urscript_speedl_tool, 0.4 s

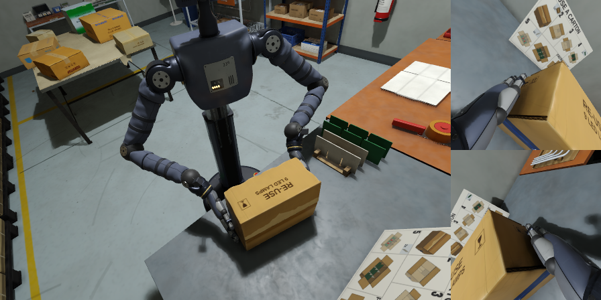R -47 741 415, 96 27 3, -11 51 -85, 30, tips 56 104 74, 26 143 97, 4 155 101, -17 145 97, -39 120 89. L 142 739 505, -63 27 -73, -73 -50 45, 30, tips 57 -104 74, 27 -143 97, 5 -153 102, -18 -145 97, -40 -123 85. Base. Camera 862, -11 71 70, 99 15 0

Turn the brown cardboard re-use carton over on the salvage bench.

speedl(in_tool([0.039, 0.031, 0.014, 0.00, -0.60, 1.12]), a=5) # right
rq_move(177) # right
set_thumb([0.000, 0.000, 0.000]) # right
set_index([0.000, 0.000, 0.000]) # right
set_middle([0.000, -0.004, 0.002]) # right
set_ring([0.000, 0.000, 0.000]) # right
set_little([0.000, 0.000, 0.000]) # right
speedl(in_tool([0.039, -0.033, 0.014, 0.02, -0.60, -1.13]), a=5) # left
rq_move(178) # left
set_thumb([-0.004, 0.000, 0.001]) # left
set_index([0.000, 0.000, 0.000]) # left
set_middle([0.000, 0.000, 0.000]) # left
set_ring([0.000, 0.000, 0.000]) # left
set_little([0.000, 0.000, 0.000]) # left
set_base([0.000, 0.000, 0.000])
